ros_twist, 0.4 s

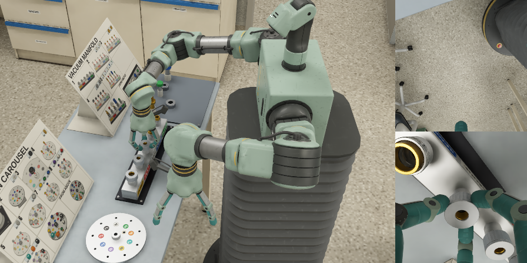R 483 -102 939, 0 0 -100, -12 99 0, 30, tips 0 -23 146, 23 7 146, -16 16 145. L 326 360 1162, 0 0 -100, 0 -100 0, 142, tips 0 82 147, 71 -41 147, -71 -41 147. Base. Camera 298 1178 2190, 0 -73 -68, -100 -1 1

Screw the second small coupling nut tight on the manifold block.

right_twist: {linear: {x: 0.000, y: -0.001, z: -0.003}, angular: {x: 0.00, y: 0.00, z: 0.10}}
right_gripper: {position: 0.015}
right_thumb: {thumb_x: 0.000, thumb_y: 0.000, thumb_z: 0.000}
right_index: {index_x: -0.005, index_y: 0.009, index_z: 0.000}
right_middle: {middle_x: -0.005, middle_y: -0.007, middle_z: 0.000}
left_twist: {linear: {x: 0.000, y: 0.000, z: 0.000}, angular: {x: 0.00, y: 0.00, z: 0.00}}
left_gripper: {position: 0.142}
left_thumb: {thumb_x: 0.000, thumb_y: 0.000, thumb_z: 0.000}
left_index: {index_x: 0.000, index_y: 0.000, index_z: 0.000}
left_middle: {middle_x: 0.000, middle_y: 0.000, middle_z: 0.000}
cmd_vel: {linear: {x: 0.000, y: 0.000}, angular: {z: 0.000}}
